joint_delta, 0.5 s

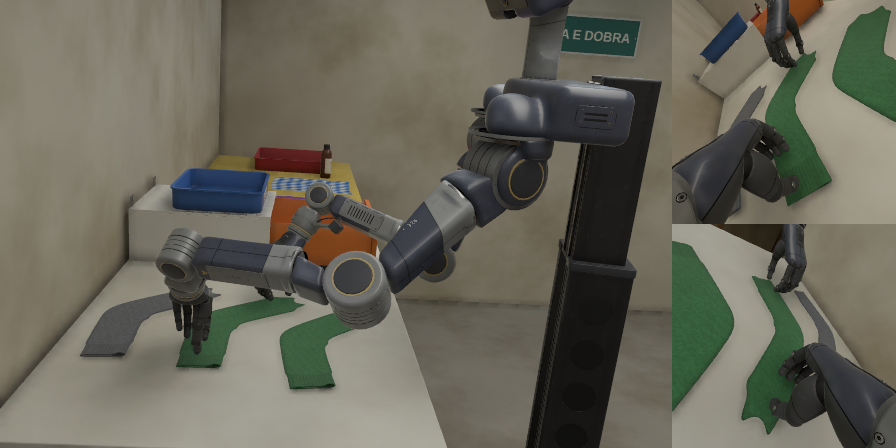R joints -34 29 40 84 12 -85 -55, 525 -76 833, 0 0 -100, 65 76 0, 36, tips 15 22 124, 21 73 125, 4 73 125, -12 74 122, -27 76 109. L joints 35 57 -60 48 82 -75 -74, 592 212 834, 0 0 -100, -28 96 0, 37, tips 15 -21 125, 21 -73 125, 4 -73 125, -12 -74 122, -27 -76 109. Torso joints 591. Base. Camera 147 1213 1374, 19 -95 -27, -97 -21 7

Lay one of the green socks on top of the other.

R500497501496501507499502t500498500i500501500m500500500l500500500 L500504483490515510495499t500500500i500500500m500500500r500500500l500500500 B500500500
